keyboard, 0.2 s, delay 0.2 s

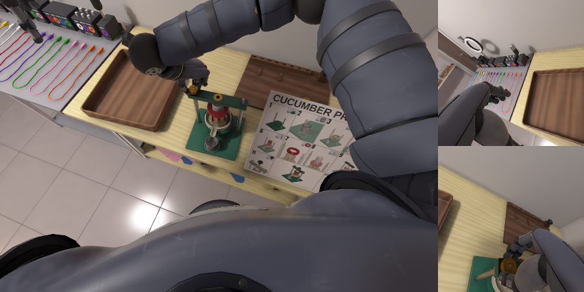R -81 444 394, 0 100 0, 63 0 78, 20, tips 16 28 124, 24 62 125, 7 65 125, -10 43 56, -22 42 51. L -368 224 375, 0 100 0, 46 0 -89, 96, tips 15 12 123, 21 -106 124, 4 -106 125, -13 -107 122, -28 -104 102. Base. Head -12 66. Camera 654, 0 91 41, 100 0 0

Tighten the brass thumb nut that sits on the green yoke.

R> x15 thumb 1 2 0 index -1 -2 1
